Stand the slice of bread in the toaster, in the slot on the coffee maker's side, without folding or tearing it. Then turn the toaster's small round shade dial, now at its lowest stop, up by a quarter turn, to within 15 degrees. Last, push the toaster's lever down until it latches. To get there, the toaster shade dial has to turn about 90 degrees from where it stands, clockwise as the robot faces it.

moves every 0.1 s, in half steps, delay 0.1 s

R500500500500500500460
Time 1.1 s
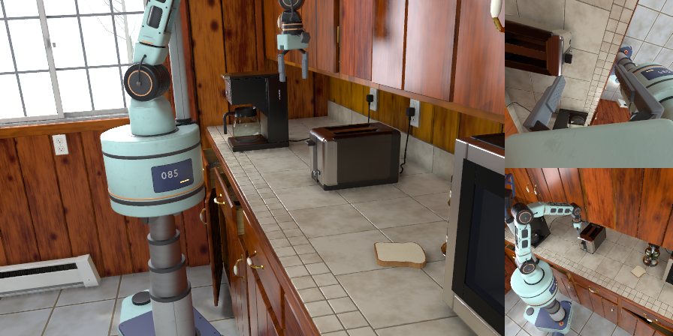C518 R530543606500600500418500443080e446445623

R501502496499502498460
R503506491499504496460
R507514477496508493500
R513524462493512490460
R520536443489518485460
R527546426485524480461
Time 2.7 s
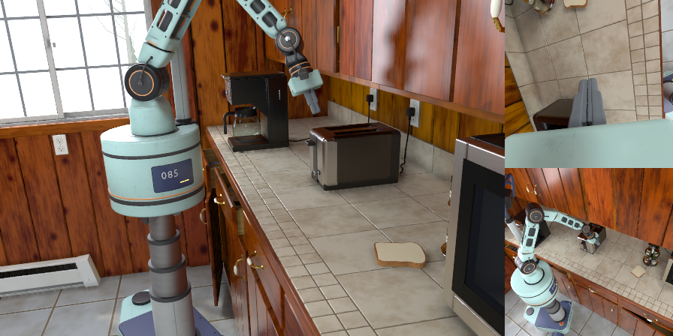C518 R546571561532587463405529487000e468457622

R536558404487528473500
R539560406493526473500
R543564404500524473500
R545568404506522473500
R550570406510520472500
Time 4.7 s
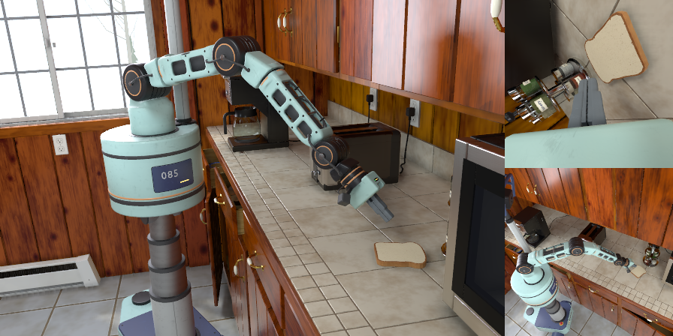C518 R580621494558567453448574542000e488520568

R500498500
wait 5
R501498502
hold
hold
R501498502
hold
hold
R504510494499500498500
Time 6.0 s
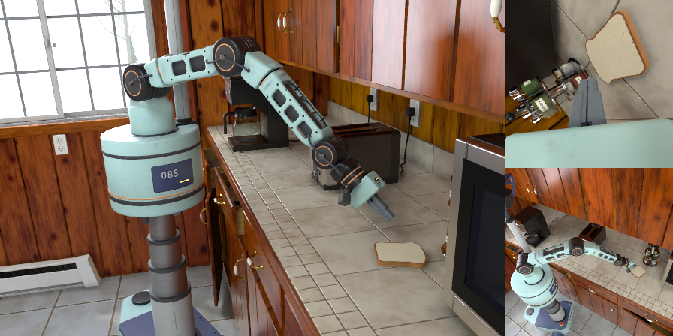C518 R580621494558567453448574541000e488520568

R510522484497502497500
R518544471493502492500
R524556465493502490500
R522562464492502488500
R519556469493502490500
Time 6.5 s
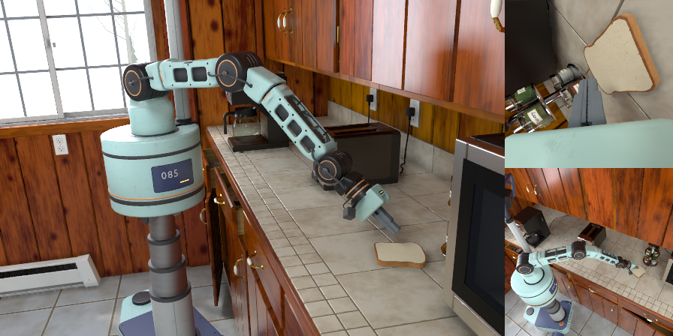C518 R584630488561562450452579539000e489536566

R513546481494502494500
R506534492
R499520498
R493510498
R480504496500496500500
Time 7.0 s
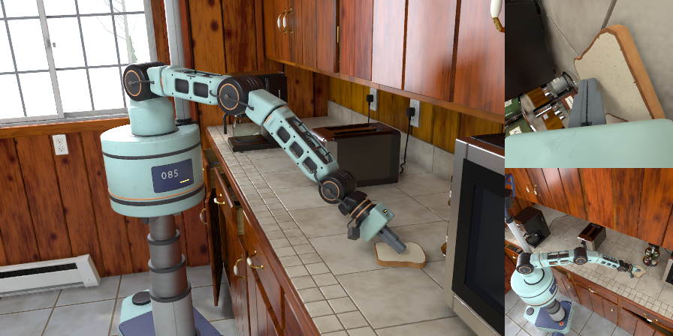C518 R586637485562559448455581538000e489547566

R465500496500494500500e473470469
R444498491500490500500e457456451
R432500490500486500500
R422498487500484500500
R419498488502484499500
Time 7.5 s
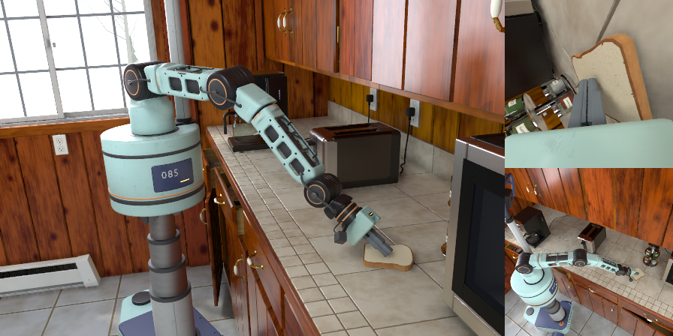C518 R574638484566559453452581534000e479539556

R418498487502484499500
R417498489500484500500
R419498490500482500500e400486438
R417498491500482500500e397490443
R417500491502482499500
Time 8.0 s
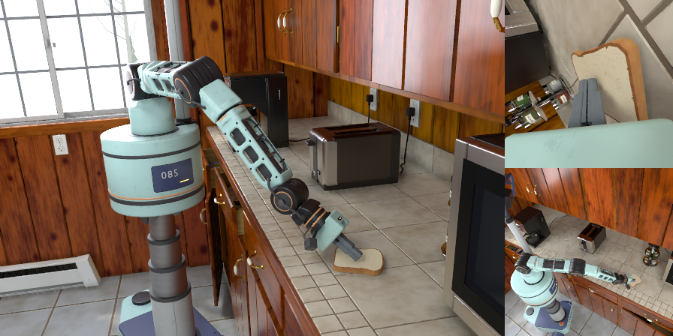C518 R558637481570559460448581528000e463534544

R417498489500484500500
R416500487500484500500
R419500488500484500500
R427500490502486499500e368546463
R438496491499488498500
